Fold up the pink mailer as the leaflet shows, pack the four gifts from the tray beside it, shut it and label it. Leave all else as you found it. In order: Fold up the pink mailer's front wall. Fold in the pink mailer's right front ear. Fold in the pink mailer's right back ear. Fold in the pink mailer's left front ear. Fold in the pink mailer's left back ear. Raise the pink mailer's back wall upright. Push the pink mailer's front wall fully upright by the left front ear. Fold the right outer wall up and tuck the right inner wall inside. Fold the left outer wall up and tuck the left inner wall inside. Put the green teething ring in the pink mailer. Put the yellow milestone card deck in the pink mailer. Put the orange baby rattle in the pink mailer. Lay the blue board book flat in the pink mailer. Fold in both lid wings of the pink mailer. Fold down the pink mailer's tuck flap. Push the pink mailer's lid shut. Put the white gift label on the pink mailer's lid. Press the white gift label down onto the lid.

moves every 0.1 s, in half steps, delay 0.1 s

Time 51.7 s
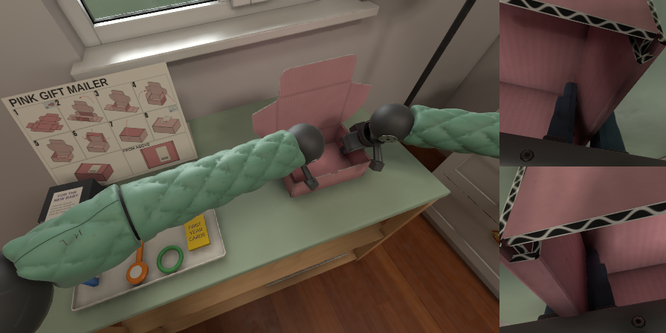C554 R568642367488590541404501470009e688581290 L515638351487589543405500470013e424566252

L497530499
L497538499500500500495
L497540499
L499540498
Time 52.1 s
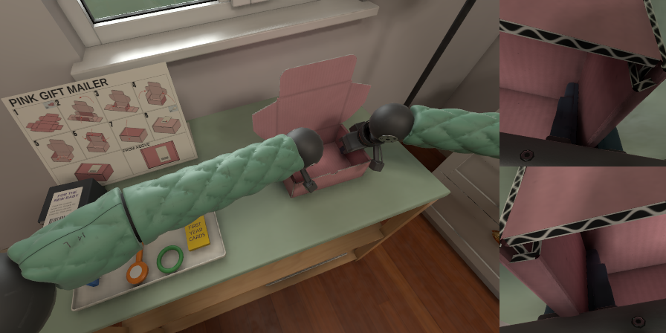C554 R568642367488590541404501470009e688582290 L514641352486589544405500470010e424568252

L500542500
hold
L498536501503500501500
Le506514506
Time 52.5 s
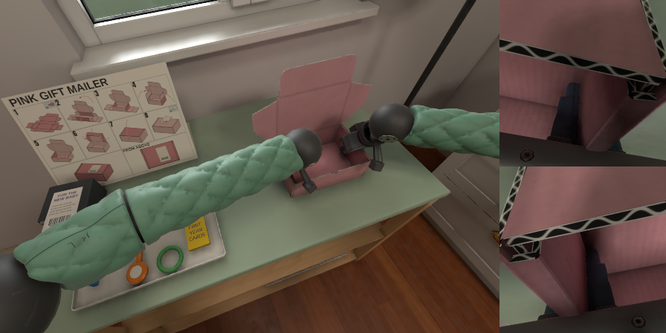C554 R568642367488590541404501470009e688582291 L514643351487590541405500470010e424569253

hold
hold
R496528501505498504510 L498532504507500503509
R496530501505498504509 L498528504
